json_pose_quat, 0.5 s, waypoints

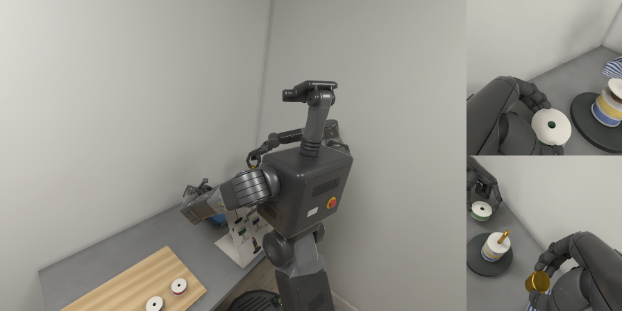R 512 -210 220, 0 0 -100, 85 53 0, 23, tips 16 27 124, 24 65 126, 6 65 125, -11 43 56, -22 42 51. L 575 36 39, -19 -73 -66, -96 28 -3, 46, tips 16 -14 124, 24 -77 126, 7 -74 125, -10 -42 56, -22 -42 51. Base. Camera -401 576 828, 75 -52 -41, -54 -84 6
{"right": {"position": [0.512, -0.210, 0.220], "rotation": [0.000, -0.485, -0.875, 0.000], "gripper": 0.023, "thumb": [0.016, 0.027, 0.124], "index": [0.024, 0.065, 0.126], "middle": [0.006, 0.065, 0.125], "ring": [-0.011, 0.043, 0.056], "little": [-0.022, 0.042, 0.051]}, "left": {"position": [0.575, 0.036, 0.039], "rotation": [0.322, 0.541, -0.732, 0.262], "gripper": 0.046, "thumb": [0.016, -0.014, 0.124], "index": [0.024, -0.077, 0.126], "middle": [0.007, -0.074, 0.125], "ring": [-0.010, -0.042, 0.056], "little": [-0.022, -0.042, 0.051]}, "base": [0.000, 0.000, 0.000]}

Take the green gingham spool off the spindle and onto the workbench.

{"right": {"gripper": 0.009, "thumb": [0.017, 0.042, 0.120], "index": [0.022, 0.056, 0.124], "middle": [0.006, 0.058, 0.123]}, "left": {"position": [0.575, 0.036, 0.018], "rotation": [0.319, 0.541, -0.733, 0.262], "gripper": 0.031, "thumb": [0.017, -0.027, 0.123], "index": [0.023, -0.070, 0.125], "middle": [0.007, -0.069, 0.124], "ring": [-0.011, -0.042, 0.056]}}
